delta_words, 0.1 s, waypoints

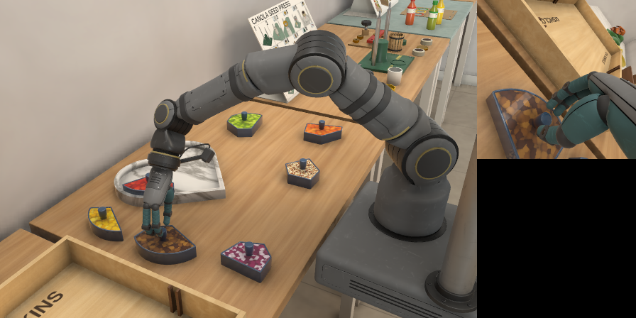R -166 604 759, 0 100 0, -40 0 -92, 23, tips 13 22 104, 20 57 105, 6 58 105. Base. Camera 1467, -1 51 86, 100 2 0

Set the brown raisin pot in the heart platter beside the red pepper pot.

R left 1 down 12 near 1 tipaway 0 close 7t500503500i500496500m500496500 B500500500
